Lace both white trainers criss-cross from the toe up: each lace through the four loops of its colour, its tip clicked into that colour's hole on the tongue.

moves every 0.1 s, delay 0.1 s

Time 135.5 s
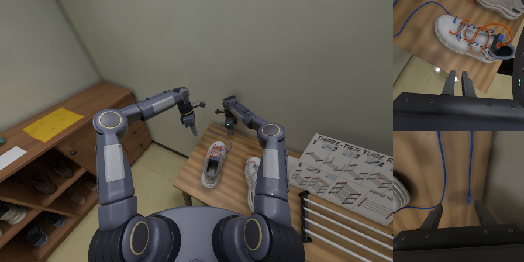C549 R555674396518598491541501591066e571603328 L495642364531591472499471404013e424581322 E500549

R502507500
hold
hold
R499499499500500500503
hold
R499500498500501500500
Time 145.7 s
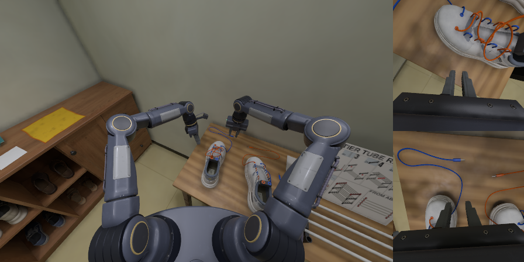C549 R551655373500600500596500472028e591576308 L499661363530591471499470405013e426590327 E500549

R505502508501481500500
R503504510500481500500
R502505511500480500500e498516510
R501506511500480500500
R501506511501480500500
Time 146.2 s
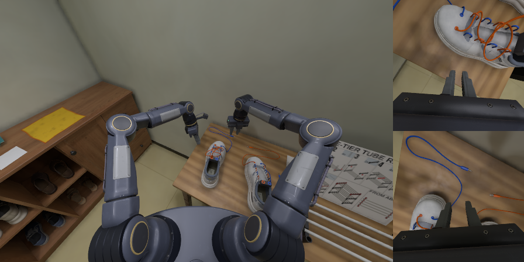C549 R554657378500600499600500508028e591581311 L499661363530591471499470405013e427590327 E500549

R500505511500480500500
R501506512500480500500
R501506512500480500500
R501506512501480500500
R500505511501481500500
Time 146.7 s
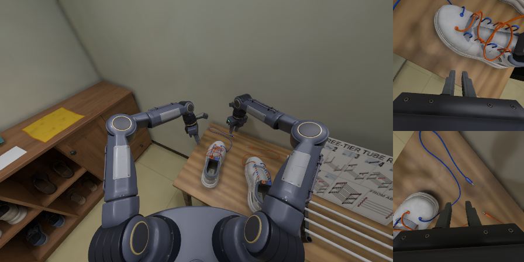C549 R554660384500600499590501543028e589587315 L499661363530591471499470405013e426590326 E500549

R501506511501481500500e495515509
R501506511500481499500
R501507511500481499500
R501508510500481498500
R502514509498482496500
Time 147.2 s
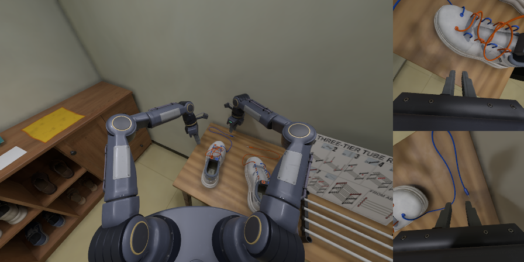C549 R555664391500600500571500571028e586593319 L499661363530591471499470405013e426590326 E500549

R504519507496484493500
R504524506494485491500
R504524505494487490500
R503519503495491491500
R503512501497494494500
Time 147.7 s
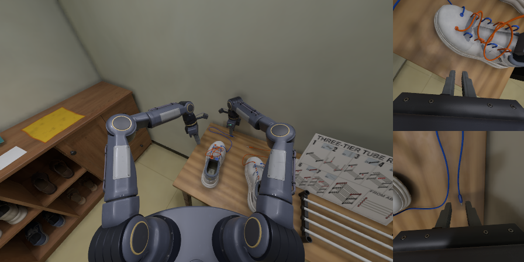C549 R557674395513599493547500588028e576601326 L499661363530591471499470405013e427590326 E500549

R501505500499497497500
hold
hold
R500499499
R500500499500500500489
R500505498500499500500
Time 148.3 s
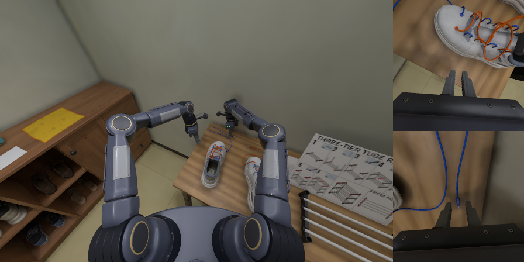C549 R558678396519598491542500591028e572604328 L499661363530591471499470405013e427590326 E500549

R499510498500497500500
R500513498500497500500
R500513498500498500500e500511501
R500511498e500511501
R499506499
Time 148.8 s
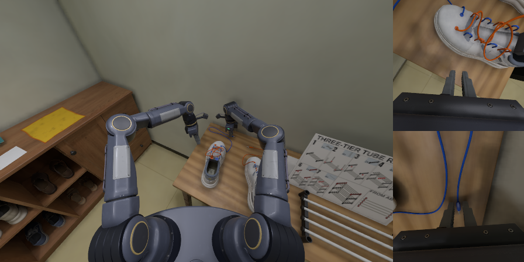C549 R558683395519598492539500592017e572607328 L499661363530591471499470405013e427590326 E500549

R500502499
R500501499500500500483
hold
hold
hold
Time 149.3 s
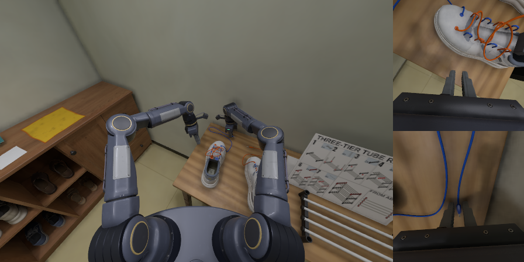C549 R558684395519598492539500592016e572608328 L499661363530591471499470405013e427590327 E500549

hold
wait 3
R502495497502502499500
R505488496504505499500
R508475493507508498500
R508465490509512498500
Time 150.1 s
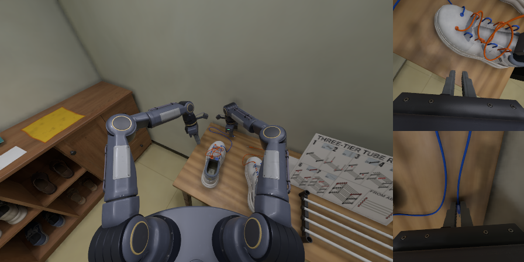C549 R559682395520598494542497591008e574605327 L499661363530591471499470405013e427590326 E500549

R507460487510515499500
R504458485509517501500e520469482
R503457484508518502500e518471481
R502457484508518503500e515472481
R502458484507518503500e512472480
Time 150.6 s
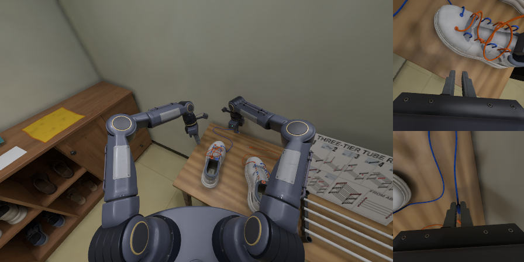C549 R562663389521598504564483575008e585588318 L499661363530591471499470405013e426590326 E500549

R501459484506518504500e509473480
R500461483504518505500e507477482
R499462482503519505500e506479482
R499464482502519506500
R498465482501519506500
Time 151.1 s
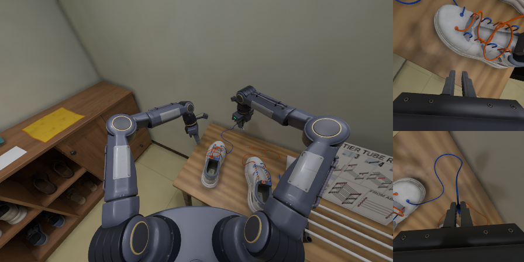C549 R562642381516598508586482549008e591574307 L499661363530591471499470405013e426590327 E500549

R498466481501519506500
R498466481500519506500
R498466481500519506500
R498466482499519506500e501487485
R498468482499519505500e501488486
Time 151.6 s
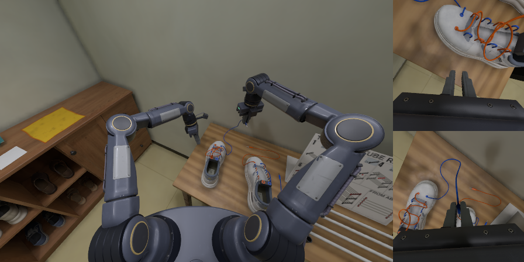C549 R561625371507600506598492516008e592564297 L499661363530591471499470405013e427590327 E500549

R498470483499520505500e500488486
R497482485499519505500e500491490
R497493489498519505500
R497506493498519504500
R496514495498519504500
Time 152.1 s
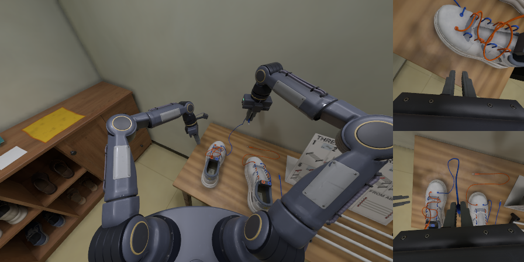C549 R560614364499600503598501482008e592558291 L499661363530591471499470405013e427590327 E500549

R496519496498519504500
R496519496497519504500
R496518496497519504500
R496519496497520504500
R497519496497520503500e503506503
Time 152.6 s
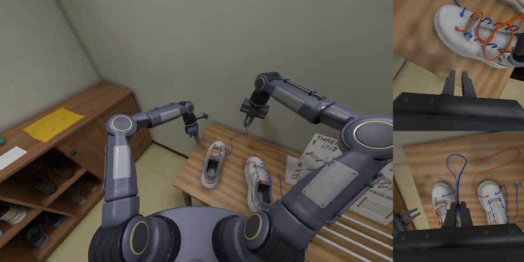C549 R559622362493600499586506449008e593559290 L499661363530591471499470405013e427590327 E500549

R496518496497519503500e503507504
R496518496496519503500e503506504
R496517497496519503500e502505505
R496518496496519503500
R496519496496519502500
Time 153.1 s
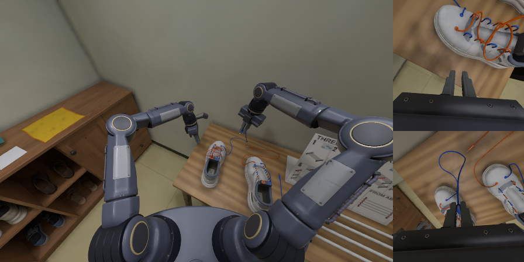C549 R557632361487599496563506422008e595561291 L499661363530591471499470405013e426590327 E500549

R496518496495518502500
R494518496494518501500
R490518497494517498500
R485519498493515495500 L499499499
R478519498491513491500
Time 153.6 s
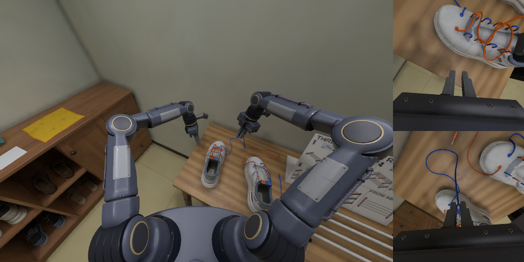C549 R554642360483598492534498406008e594563295 L499661363530591471499470405013e426590327 E500549

R475518498490512488500e476513532
R473518498490511487500
R473519498490511487500
R474518499492509488500
R474518499494508490500
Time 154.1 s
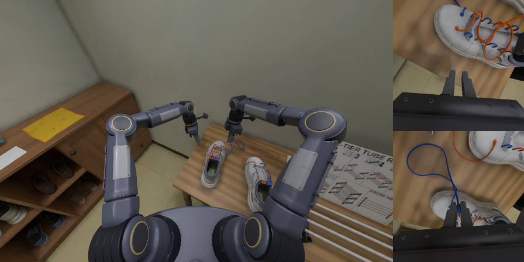C549 R542652359499597477510477403008e582569309 L499661363530591471499470405013e427590326 E500549

R477517499496505494500
R482515499498502497500 L499499499500499499500
R488511498
R493506498 L499499498
R497502499
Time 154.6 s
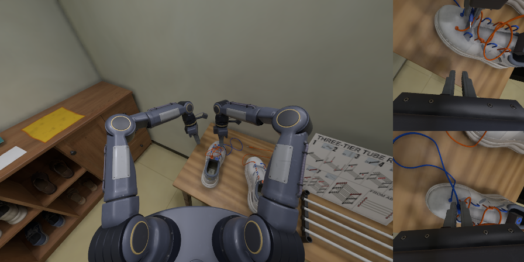C549 R532661359507595470500470405008e571574318 L499661363531591471500470405013e426590326 E500549

hold
hold
hold
R498500498500501501500 L506501497500499499500
R497500498500502502500 L512503495500499497500
R496501498500502504500 L518504493500498494500
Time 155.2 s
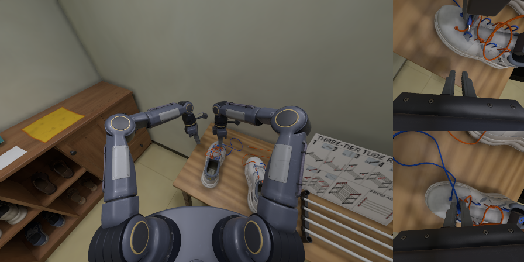C549 R531662359506595470500470405008e570575318 L500661363532590471500470405013e426590326 E500549

R495502498500502507500 L520505493500497492500
R494503497500503509500 L522505492500497491500
R494503498500504510500e516508498 L523505492500497491500
R493502498500503510500 L521504492500498491500
R493502498500502508500 L518504493500498492500
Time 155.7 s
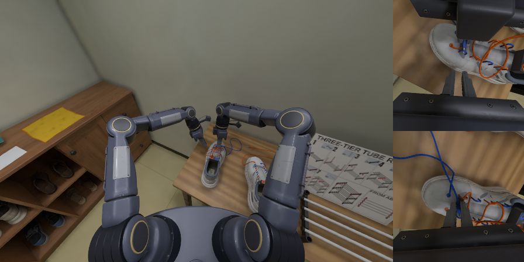C549 R528663358493595470499470405008e575576318 L510664360545585473500470405013e425594327 E500549

R494501498501502506500 L513503495501498494500
R495500499501502505500 L509502496500498496500
L507501497500499497500
L504500498
L502500498
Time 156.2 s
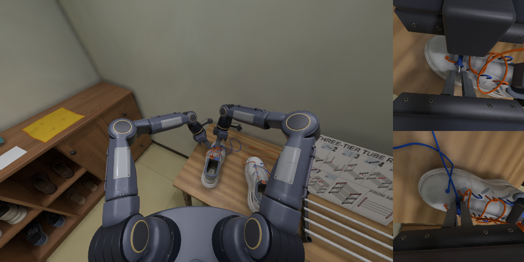C549 R526664358482594471499470404008e579578317 L517666358554580475500470405013e424598328 E500549

hold
L500499498500500500487
hold
hold
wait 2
R500500499500500500500
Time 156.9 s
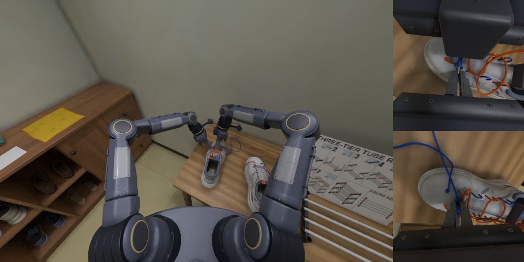C549 R526664358482594471499470405008e579578317 L517666357554580475500470405002e424598328 E500549

hold
L500499499
hold
hold
R499500499500500500510 L500499499
R499500499500500500505 Le499506501
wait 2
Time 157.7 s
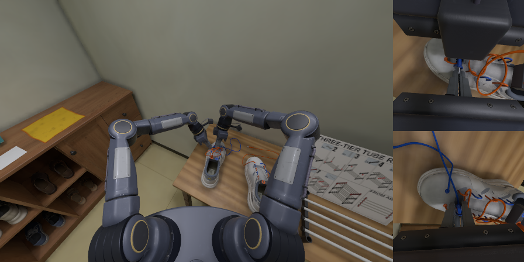C549 R526664358482594470499470405018e579578317 L518666357554580474500470405002e424598328 E500549

R504496500500501501500 L497499499500500501500
R510491501500501504500 L494499499500501503500
R515490502501502507500 L492498500500502505500
R516495500501503509500 L491498500501502507500
R513500499500503508500 L489496500501503510500
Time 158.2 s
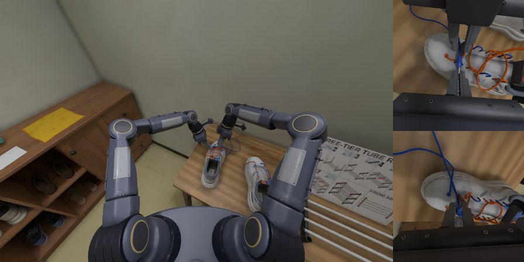C549 R530662359475593472499470404013e583578315 L515666357549583474500470405002e425597328 E500549

R509502498499502506500 L489495500500504512500
R505501498500501504500 L488493502500504514500
L486491503500505515500
R500499499 L482487503500505515500
L477485504500504514500
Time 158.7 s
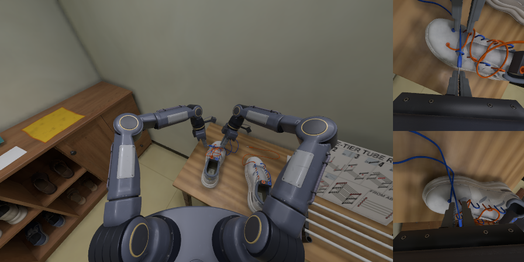C549 R533662358467590472499470405013e589579312 L509662359527592471500470405002e432590328 E500549

L473481503503503511500
L474477500508503508500
L474472499513503506500
L472467498517503507500
L467463499516503506500
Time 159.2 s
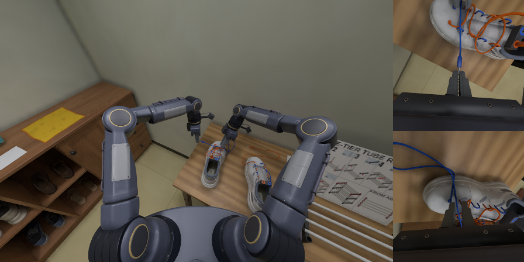C549 R533662358467590472499470405013e589579312 L496651360510598483499483402002e432578323 E500549

L463462499513503505500e474469473
L459463501509503503500
L456464501507503501500
L455464502505503500500
L454464502504503499500
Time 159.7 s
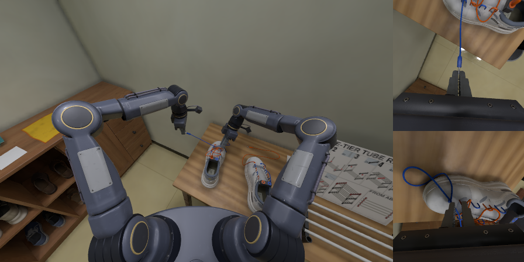C549 R534663358467590472499470405013e589580312 L476632360504600502494502400002e418562308 E500549

L454464502504503500500
L454464501505502500500
L455464501505502500500e482490472
L455465502505503500500
L455465502504503500500
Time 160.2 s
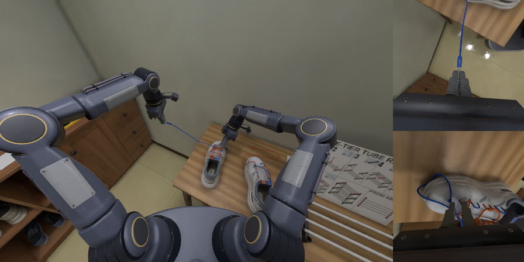C549 R534662359467590472499470405013e589580312 L453614362505599510490510401002e407554292 E500549

L454463502504503500500
L454464502505502500500
L455464502505502500500
L456465502505502500500
L457466502504502500500
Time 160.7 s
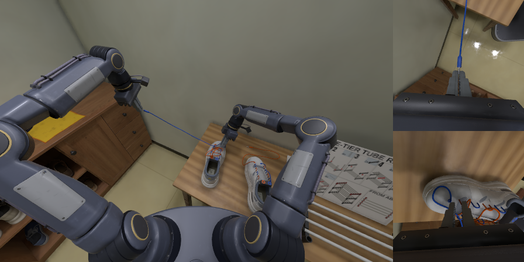C549 R534662359467590472499470405013e589580312 L429595363506598518485519403002e402549279 E500549

L463471501503502501500
L473479500
R502494501 L484487499
R506483504 L494494499
R511471508e500493496 L499498499
